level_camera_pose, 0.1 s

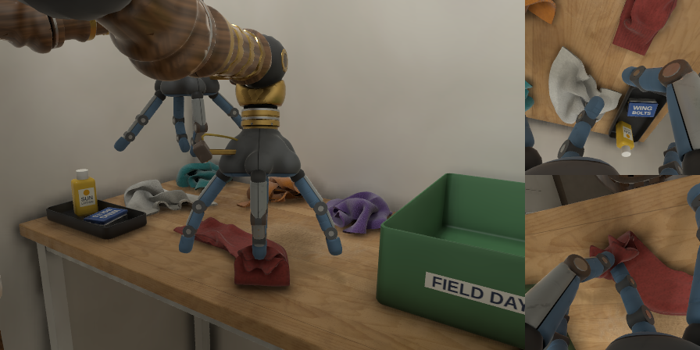R -5 274 636, -1 98 -21, 4 21 98, 0, tips 0 -10 181, 115 0 177, 0 9 182, -116 0 177. L -155 171 924, 0 100 0, 48 -1 -88, 41, tips 0 30 179, 146 0 158, 0 -30 179, -144 0 160. Base. Camera 339, 0 25 97, 100 0 0
R499568409499598479504521598000t500500500i500500500m500500500r500500500 L461543481500600500548499412041t500500500i500500500m500500500r500500500 B500500500

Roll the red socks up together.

R499569411499597476504524597000t500528481m500460471 L461543481500600499548499412040r497500497
